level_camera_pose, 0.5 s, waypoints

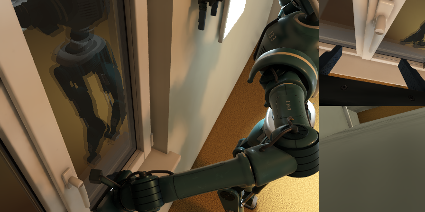R 174 468 926, 0 100 0, 47 0 88, 110. L -154 652 341, -64 70 33, 47 1 88, 110. Camera 1762, 0 70 72, 100 0 0
R543617482500600500547500588110 L461663335436570533547501588110

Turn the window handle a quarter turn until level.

L456673339436570533547501588057
